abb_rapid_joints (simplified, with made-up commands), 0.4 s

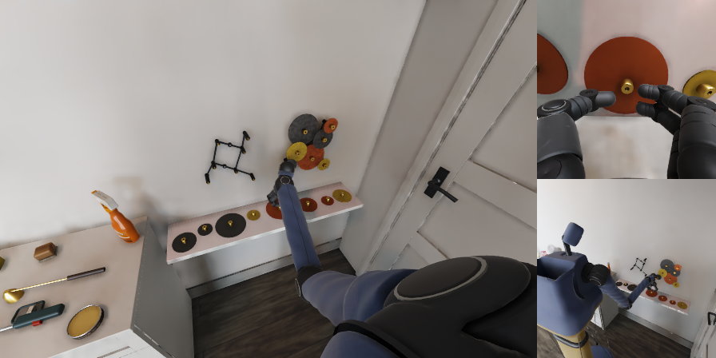R joints 25 10 17 83 21 -103 -118, 832 -529 50, 13 2 -99, 18 98 4, 31, tips 0 -28 158, 15 26 160, -15 26 160. Torso joints 937. Base. Head -30 38. Camera 132 -50 886, 68 -39 -62, -50 -87 0
MoveAbsJ [24.9,9.7,16.7,83.3,20.7,-103.4,-118.5], v10, fine, tool0;
g_MoveTo 30.7;
Set_thumb [0.0,-27.6,158.4];
Set_index [15.2,25.6,160.3];
Set_middle [-15.2,25.6,160.3];
Set_torso [937.1];
Set_base [0.0,0.0,0.0];
Set_head [-29.7,37.7];

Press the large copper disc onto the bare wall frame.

MoveAbsJ [25.1,9.5,16.6,79.6,19.9,-101.4,-117.9], v100, fine, tool0;
g_MoveTo 30.3;
Set_thumb [0.0,-27.1,158.3];
Set_index [15.2,25.9,160.7];
Set_middle [-15.2,25.9,160.7];
Set_base [0.1,0.0,0.0];
